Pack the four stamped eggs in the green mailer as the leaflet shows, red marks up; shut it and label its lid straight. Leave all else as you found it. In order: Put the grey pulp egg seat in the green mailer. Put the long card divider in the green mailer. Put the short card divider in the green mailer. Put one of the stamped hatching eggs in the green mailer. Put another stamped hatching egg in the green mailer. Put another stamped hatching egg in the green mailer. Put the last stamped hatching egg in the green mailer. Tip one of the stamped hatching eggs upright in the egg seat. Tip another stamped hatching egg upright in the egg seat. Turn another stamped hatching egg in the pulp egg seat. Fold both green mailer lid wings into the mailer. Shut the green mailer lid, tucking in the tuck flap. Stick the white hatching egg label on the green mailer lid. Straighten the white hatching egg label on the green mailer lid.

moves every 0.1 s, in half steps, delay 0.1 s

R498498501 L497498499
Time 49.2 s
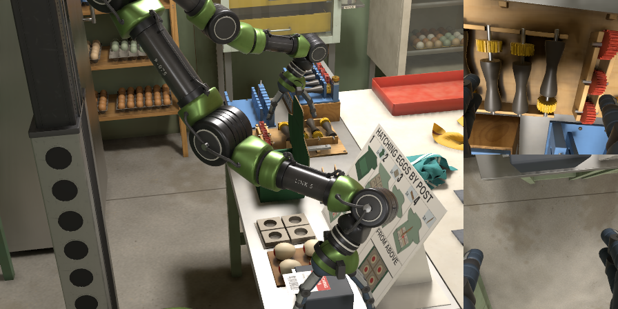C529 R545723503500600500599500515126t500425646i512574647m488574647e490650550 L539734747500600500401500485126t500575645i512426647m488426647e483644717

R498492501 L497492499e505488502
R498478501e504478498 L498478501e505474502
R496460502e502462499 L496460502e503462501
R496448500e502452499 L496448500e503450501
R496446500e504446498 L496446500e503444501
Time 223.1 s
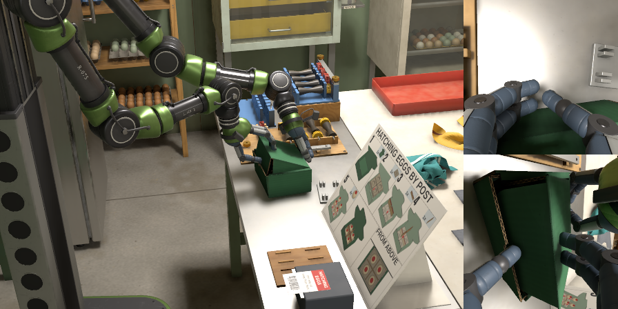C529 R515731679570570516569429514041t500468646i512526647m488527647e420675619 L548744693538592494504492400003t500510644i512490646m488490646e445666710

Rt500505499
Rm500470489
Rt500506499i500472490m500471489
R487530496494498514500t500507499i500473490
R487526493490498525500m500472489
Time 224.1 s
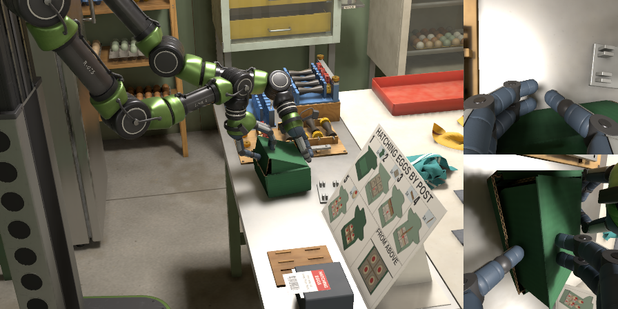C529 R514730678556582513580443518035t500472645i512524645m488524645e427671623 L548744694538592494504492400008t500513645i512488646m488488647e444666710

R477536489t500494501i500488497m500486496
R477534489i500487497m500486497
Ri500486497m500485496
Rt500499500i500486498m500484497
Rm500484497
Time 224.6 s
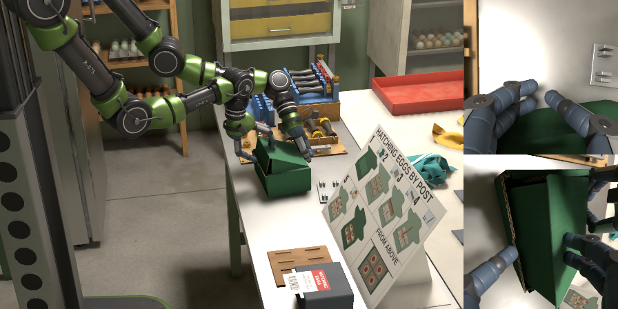C529 R513731678554583512581445519049t500465646i512531645m488531645e428671623 L548744694538592494504492400008t500513645i512488646m488488647e444666710

Ri500485498
Ri500485498m500483498
R484530490m500483498 L499500498500502500500
R477536489496498506500i500485498m500483498 L500500500500508500500
R471544488498498505500m500483497 L500502500498512501500
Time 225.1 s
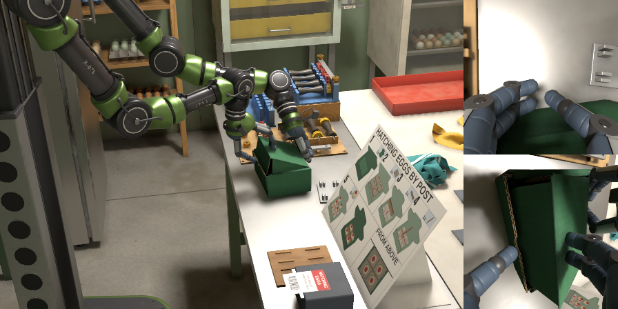C529 R513731678554583512581445519052t500465646i512534646m488534646e428671623 L548744694538592494503492400008t500513645i512488646m488488647e444666710

R469552487m500482497 L500500500498510501500
R469560487
R471566488i500478498m500476497 L500500500
R471570488i500473497m500471497
R473572487494500514500i500468497m500466496
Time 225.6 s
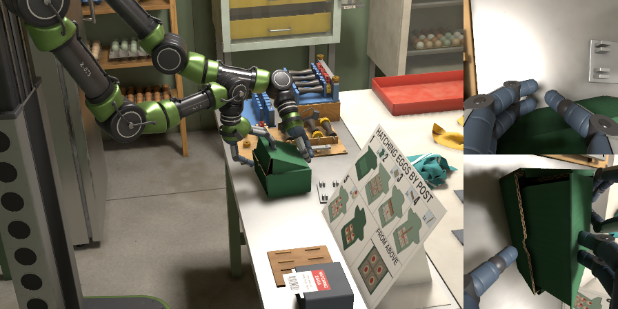C529 R511734678558581514579441518065t500465646i512547646m488547646e424673621 L548744693537592491498491400008t500513645i512488646m488488647e447664711

R476576488i500463496m500462496
R478578487i500459496m500457495
R503502501500500500500t500492500i500462497m500461496
Ri500460497m500458496
Ri500460495m500458494
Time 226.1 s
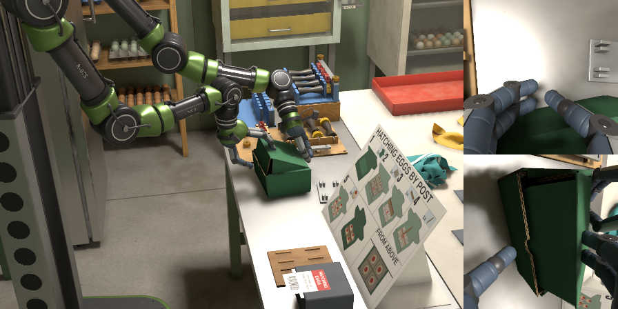C529 R510733678563576515575436516066t500461646i512545647m488545647e422674620 L548744693537592491498491400008t500513645i512488646m488488647e447664711

hold
Rm500473494
Ri500479495m500477495
R485526496i500481496m500479496
Ri500484497m500481496
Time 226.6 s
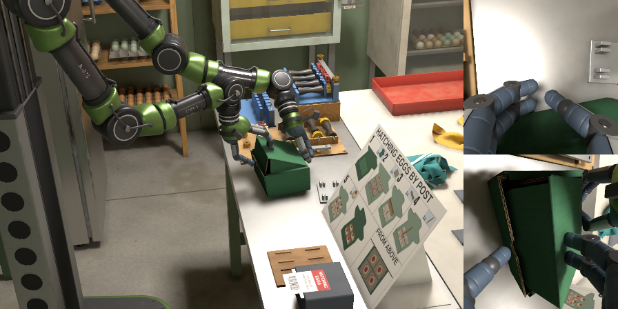C529 R512731678563576515575435515057t500457646i512532646m488532646e422674620 L548744694537592491498491400008t500513645i512488646m488488647e447665711

Ri500486498m500483497
Ri500487498m500485498
Ri500489498m500486498
Ri500489499m500486498
Ri500490499m500487498
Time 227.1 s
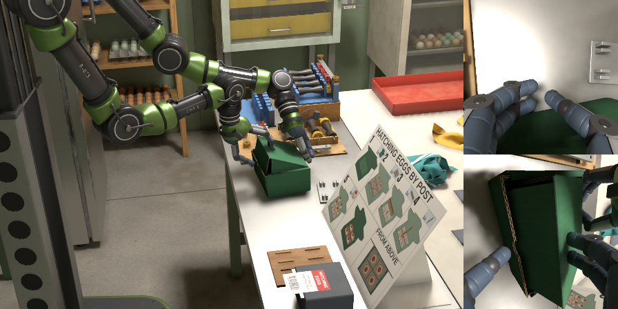C529 R512732678562577515575436515061t500457646i512535646m488536646e422674620 L548745694537593491498491400008t500513645i512488646m488488647e447664711

Ri500490499m500487499
R487516497496498506500t500502500i500488499m500485499 L496498500
R484504499496496504500m500484498 L490496503
R479498504496494497500t500499500i500490499m500487499 L486496503502498499500
R475506513499496489500i500491499 L486496503
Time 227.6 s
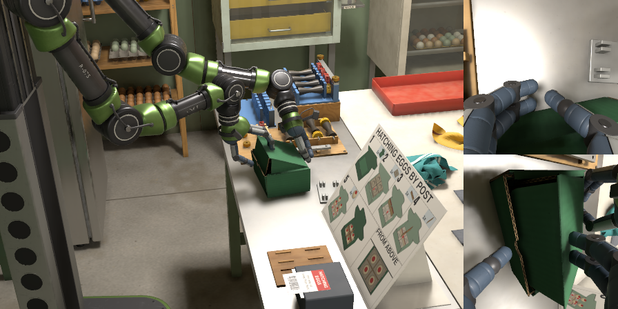C529 R511732678562577514575437517059t500459646i512535646m488535646e422674620 L548744694537593491498491400008t500513645i512488646m488488647e446665711

R479516520502498481500t500497500i500497500m500494500 L490496498
R483524524503498480500i500499500m500498500 L494498496500500500500
R490526525504498485500t500499500i500501500m500499500 L496500497
R501524520i500501500m500500499
R507520514i500501500m500499500
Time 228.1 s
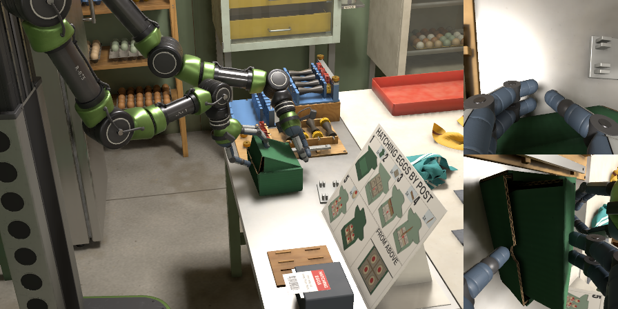C529 R508734683571568516566427516065t500456646i512538646m488538647e417676619 L546744694537592492499492400008t500513645i512488646m488488647e443667711

R512514510m500498500
R512510505i500499500m500498500
R513506503
R512506501500500500500m500497500
R509506500t500502500m500497500
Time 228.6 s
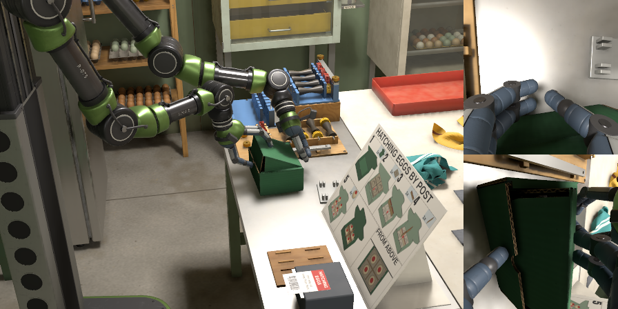C529 R511735685571568517566427517070t500455645i512543646m488542646e419675621 L546744694537592492499492400008t500513645i512488646m488488647e443667711

R506506499
Ri500497501
Rt500503500m500497501
hold
Ri500497500m500497500
Rm500497500
hold
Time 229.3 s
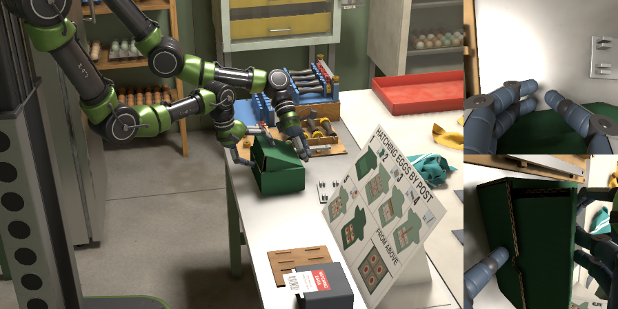C529 R512736685571568517566427517071t500455645i512544647m488543647e420675621 L546744694537592492499492400008t500513645i512488646m488488647e443667711

Ri500496500
R497500495501502497500t500505500m500496500 L496500502500502500500
R487490491504506489500t500507500i500495500m500495500 L491500509500506500500
R478476488507508483500 L488502513500506500500
R478462487506506481500m500494500 L487500509
R486454489504502485500t500506499i500495499m500494499 L487498502500502500500
R501456493502500490500t500506499i500494499m500494499
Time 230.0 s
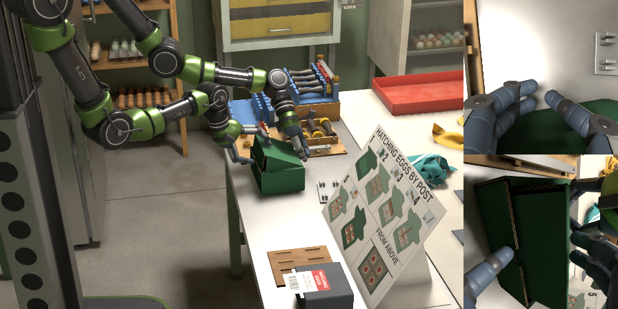C529 R510732684577562516561422512061t500461645i512540647m488539647e414677618 L545745696537593491496492400008t500513645i512488646m488488647e443667712

R513468495503500492500t500501500i500498500m500498500
R519484497501500493500t500503500i500497500m500497500
R516494496501500493500t500511499i500492499m500492499
R509492495503500492500t500502500i500496500m500497500
R504484494504500489500t500506500i500495500m500495500
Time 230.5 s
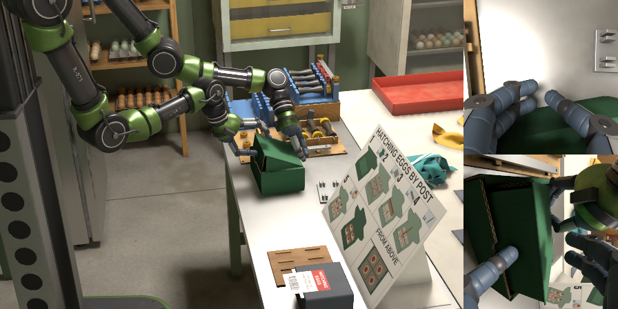C529 R512726683581557517556418512048t500468645i512534646m488532646e413678616 L544744696537593491495492400008t500513645i512488646m488488647e442668712

R505476493503500487500t500497502i500500501m500501501
R508472494502500486500
R511470495503502483500t500496501
R511470495503502480500
R508470498504500478500
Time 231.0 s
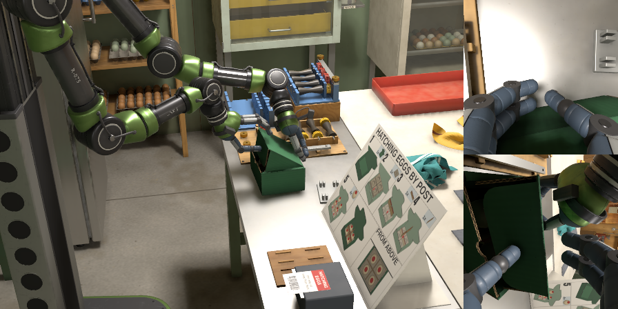C529 R513722682585549517548413510046t500468646i512531647m488530647e411678615 L544744696537593491496492400008t500513645i512488646m488488647e442667712

R508472498504500478500
R509476500503500480500
R509480500504500485500
Rt500501500
R502494499
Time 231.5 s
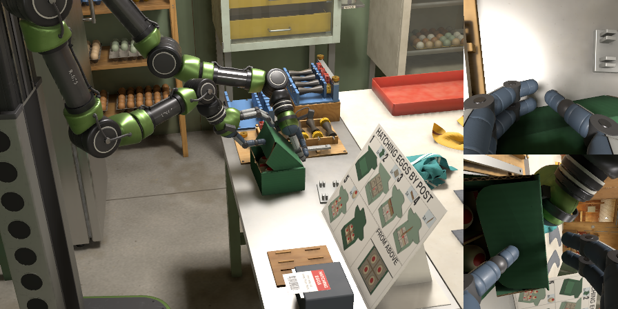C529 R516716682591536518535407507047t500467646i512531647m488531647e409679613 L544744696537593491496492400008t500513645i512488646m488488647e442667712

hold
Rt500501500
hold
R501502497498500505500
R505506493497504520500
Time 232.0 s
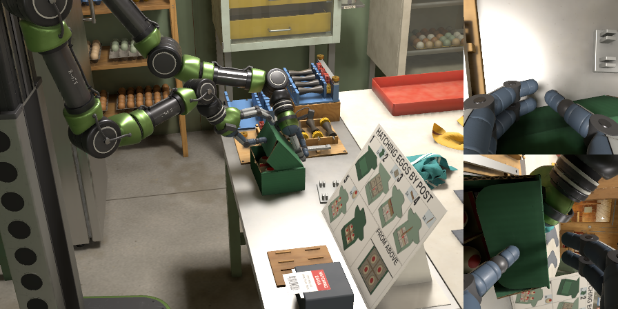C529 R516715682592535519534406507046t500467646i512531647m488531647e408679613 L544744696536593491496492400008t500513645i512488646m488488647e442667712

R510512488494506532500t500501500
R512514485492504542500
R512514483491502545500
R510510484493500544500t500499500
R506510486494500541500
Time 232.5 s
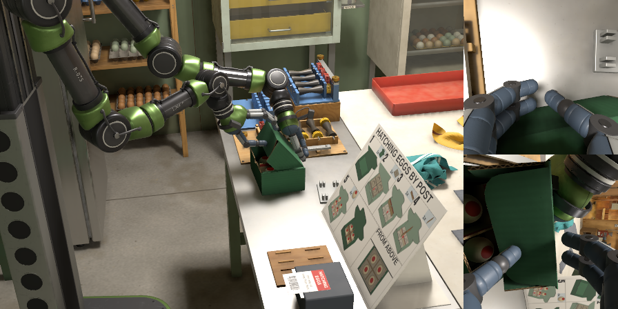C529 R518718680582555515554416510044t500469646i512531647m488531647e416677617 L544744696536593491496492400008t500513645i512488646m488488647e442667712

R504512489494500537500
R499516494494500528500 Lt500500501
R492522502
R486526507499500503500t500499500
R484526513502500495500
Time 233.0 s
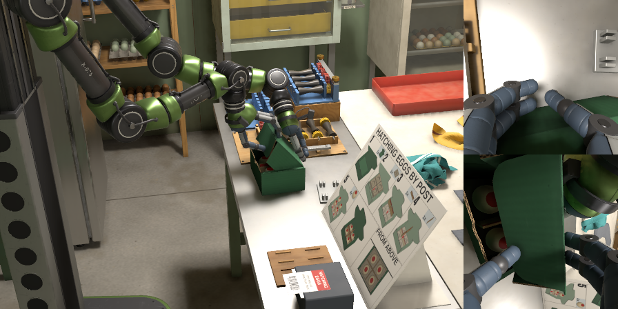C529 R518722678566574512573433513045t500468645i512531647m488531647e425673621 L544744696536593491496492400008t500513646i512488646m488488647e442668712

R483526515502500490500
R484524517502500490500 Lt500500499
R487522513
R488518511
R489514505t500501500
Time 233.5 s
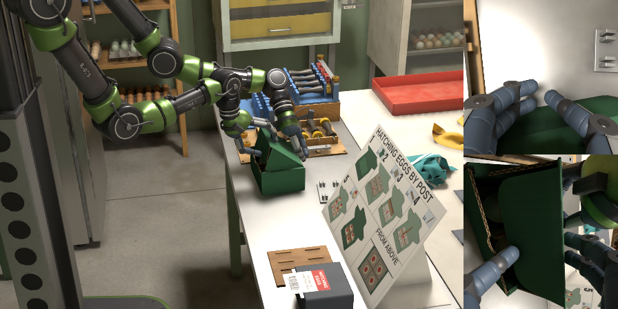C529 R515727681570570512569429512047t500467645i512532647m488532647e422674621 L544744696536593491496492400007t500513646i512488646m488488647e442668712

R492512502m500498500
R493510499501500506500i500498499
R495504498498500514500 Lt500501500
R496498497496500522500
R496494497494500528500t500502499m500497499
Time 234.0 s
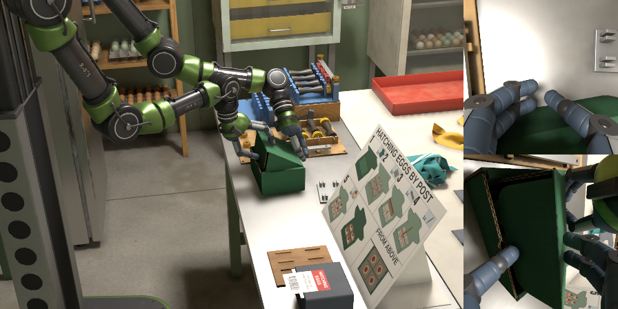C529 R513730682568572512571431512048t500467646i512532646m488532647e422674622 L544744696537593491496492400007t500513645i512488646m488488647e442668712

R495494498496500527500t500500499i500501500m500500499
R495496498497500520500
R495498498t500499500
R495500498498500505500t500499501
hold
